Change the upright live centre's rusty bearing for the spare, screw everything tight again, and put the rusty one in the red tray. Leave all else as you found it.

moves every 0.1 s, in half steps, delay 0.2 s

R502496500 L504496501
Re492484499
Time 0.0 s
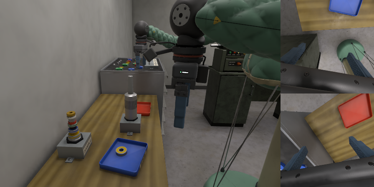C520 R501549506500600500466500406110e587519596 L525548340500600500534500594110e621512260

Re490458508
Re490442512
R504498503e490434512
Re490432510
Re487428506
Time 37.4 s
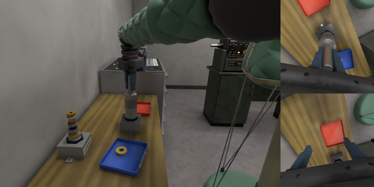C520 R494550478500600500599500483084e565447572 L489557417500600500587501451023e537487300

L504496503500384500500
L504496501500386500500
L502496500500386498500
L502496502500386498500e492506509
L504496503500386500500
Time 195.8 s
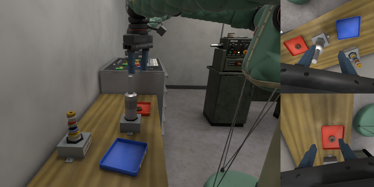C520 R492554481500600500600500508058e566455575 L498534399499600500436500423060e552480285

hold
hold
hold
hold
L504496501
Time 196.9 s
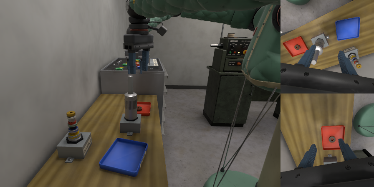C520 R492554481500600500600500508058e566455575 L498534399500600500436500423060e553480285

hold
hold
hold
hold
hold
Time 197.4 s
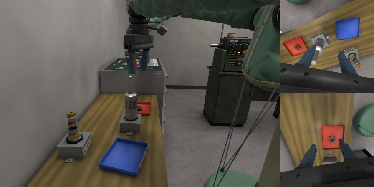C520 R492554481500600500600500508058e566455575 L498534399500600500436500423060e553480285

done
